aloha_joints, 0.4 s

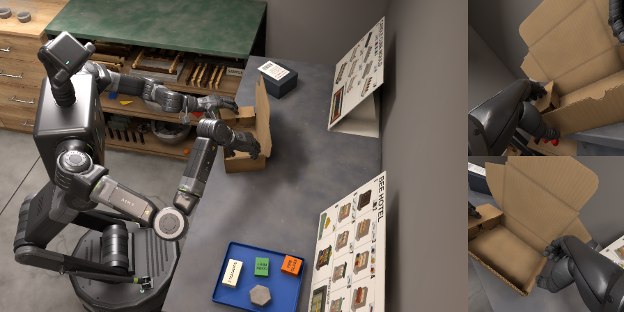R joints 73 36 -53 103 55 -85 51, 547 -117 105, -1 19 -98, 99 11 2, 44, tips 15 17 124, 21 76 126, 4 76 125, -12 76 121, -27 79 109. L joints 48 27 -53 123 -6 -92 64, 524 99 63, 52 -1 -86, -85 -13 -51, 80, tips 15 1 124, 21 -94 126, 4 -94 125, -12 -95 122, -28 -95 107. Torso joints 266. Base. Camera 369 -1134 1250, 10 66 -75, 99 -17 -2
[0.832, 0.471, -0.922, 2.155, -0.109, -1.599, 1.116, 0.83, 0.015, 0.001, 0.124, 0.021, -0.094, 0.126, 0.004, -0.094, 0.125, -0.012, -0.095, 0.122, -0.028, -0.095, 0.107, 1.272, 0.625, -0.917, 1.805, 0.952, -1.488, 0.896, 0.46, 0.015, 0.017, 0.124, 0.021, 0.076, 0.126, 0.004, 0.076, 0.125, -0.012, 0.076, 0.121, -0.027, 0.079, 0.109, 0.266, 0.000, 0.000, 0.000]

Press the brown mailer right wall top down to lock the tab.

[0.829, 0.469, -0.921, 2.147, -0.092, -1.605, 1.114, 0.68, 0.015, 0.001, 0.125, 0.021, -0.088, 0.127, 0.004, -0.085, 0.126, -0.012, -0.095, 0.122, -0.028, -0.096, 0.106, 1.275, 0.576, -0.936, 1.810, 0.828, -1.614, 1.172, 0.46, 0.015, 0.017, 0.124, 0.021, 0.076, 0.126, 0.004, 0.076, 0.125, -0.012, 0.077, 0.121, -0.027, 0.079, 0.109, 0.265, 0.000, 0.000, 0.000]
